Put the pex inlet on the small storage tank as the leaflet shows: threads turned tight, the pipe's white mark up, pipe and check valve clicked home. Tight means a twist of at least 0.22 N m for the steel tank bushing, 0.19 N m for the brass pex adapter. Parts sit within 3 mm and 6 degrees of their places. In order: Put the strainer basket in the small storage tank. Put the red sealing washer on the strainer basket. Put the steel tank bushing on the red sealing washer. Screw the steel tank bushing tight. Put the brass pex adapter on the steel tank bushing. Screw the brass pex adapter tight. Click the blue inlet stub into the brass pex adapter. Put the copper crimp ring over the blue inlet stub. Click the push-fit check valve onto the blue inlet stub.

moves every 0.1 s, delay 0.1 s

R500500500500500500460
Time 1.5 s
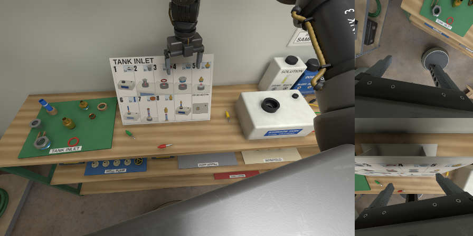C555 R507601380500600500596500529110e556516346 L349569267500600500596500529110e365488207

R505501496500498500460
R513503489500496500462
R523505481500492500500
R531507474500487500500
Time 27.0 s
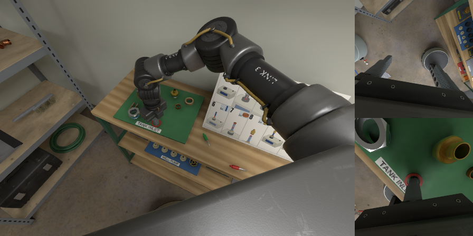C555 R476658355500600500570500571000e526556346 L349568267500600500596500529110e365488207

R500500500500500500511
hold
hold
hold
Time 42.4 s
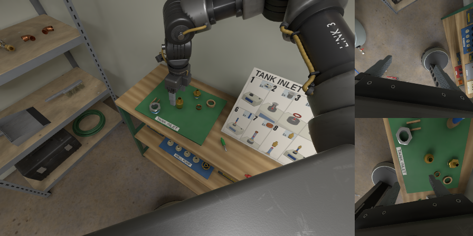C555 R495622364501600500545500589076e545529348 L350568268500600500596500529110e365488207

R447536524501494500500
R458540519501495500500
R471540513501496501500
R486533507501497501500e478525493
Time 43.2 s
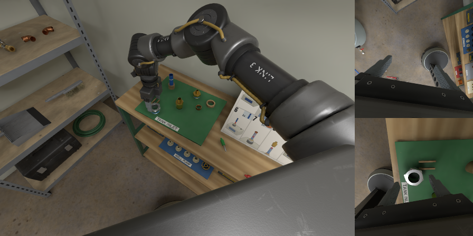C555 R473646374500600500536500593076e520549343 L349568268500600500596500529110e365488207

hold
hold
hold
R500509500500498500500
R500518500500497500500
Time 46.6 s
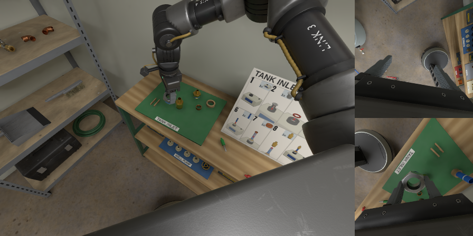C555 R498622362500600501454499589051e553519346 L350568268500600500596500529110e365488207

R557478474499461500500e560483494
R556481475499464500500e560489492
R550485478499470499500
R541488481500477499500
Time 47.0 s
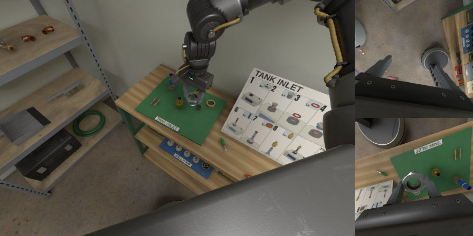C555 R521614352499600500415499553051e576513343 L349568268500600500596500529110e365488207

R530490486500484499500e532498492
R521493490500489500500e526505495
R511496495e515506498
R504499499499498500500
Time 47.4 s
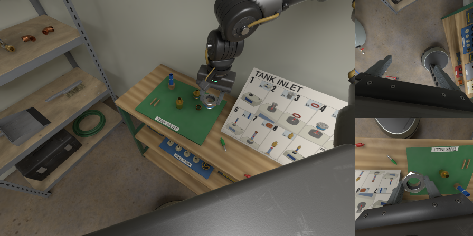C555 R532610347500600501406500534051e587513341 L350568268500600500596500529110e365488207

hold
hold
hold
R500499499
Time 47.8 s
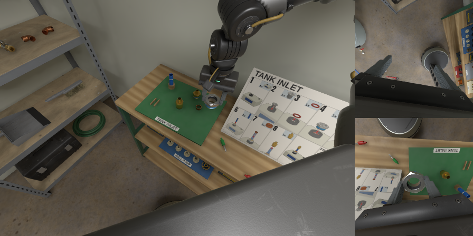C555 R532610347500600500406500534051e587514340 L350568268500600500596500529110e365488207

hold
R501499499
hold
hold
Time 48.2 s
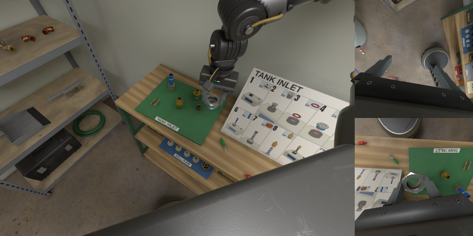C555 R532610347500600500406500534051e587514340 L349568268500600500596500529110e365488207

hold
B500500498
B500500491
B500500481
B500500470
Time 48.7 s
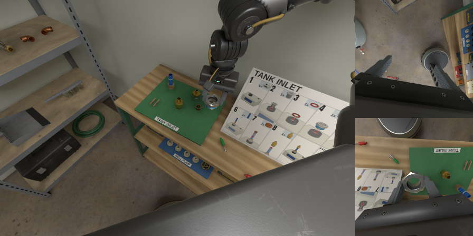C555 R532610347500600500406500534051e588514340 L350568268500600500596500529110e365488209

R502500500 L501499501 B500500461
L502499502 B500500453
B500500445
B500500436
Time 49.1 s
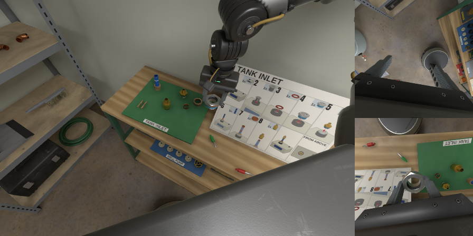C555 R533610347500600500406500534051e587514340 L350568268500600500596500529110e365488207

B500500430
R501499500 B500500426
B500500424
R501499499 L500500500 B500500421
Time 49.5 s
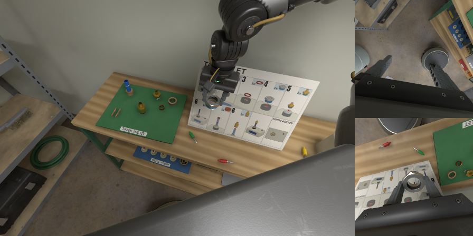C555 R533610347500600500406500534051e587514340 L350568268500600500596500529110e365488208

B500500421
B500500421
B500500421
L501499500 B500500425
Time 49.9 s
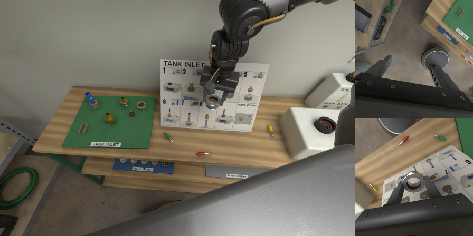C555 R533611347500600500406500534051e591514338 L350568268500600500596500529110e364488212

B500500429
B500500435
B500500441
L499500498 B500500448
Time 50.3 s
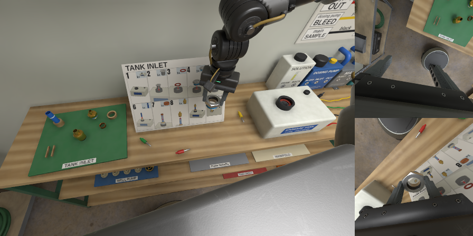C555 R533611346500600500406500534051e587514340 L350568268500600500596500529110e365488208

B500500458
R499498500 B500500465
B500500475
L499501498 B500500485
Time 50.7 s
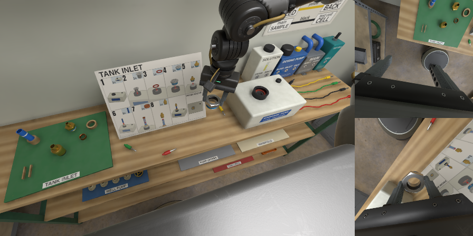C555 R533610347500600500406500534051e587514340 L350568268500600500596500529110e365488208

R498499499
R498499499 L499500498
hold
hold
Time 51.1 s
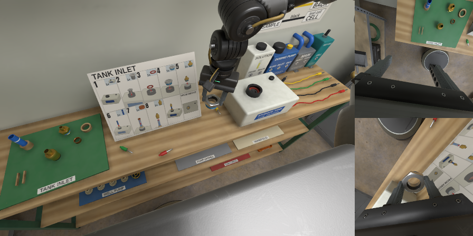C555 R532610347500600500406500534051e587514341 L350568268500600500596500529110e365488207

hold
R512498507500494500500
R524496514500487500500
R539494523500478500500
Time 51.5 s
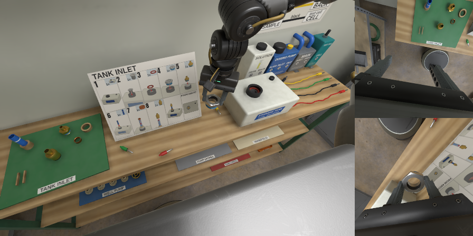C555 R534610347500600500405500531051e588514340 L350568268500600500596500529110e365488207

R550493529500470500500
R556493533500464500500e539501481
R557493534501460500500e534500481
R557494534501458500500e532508484
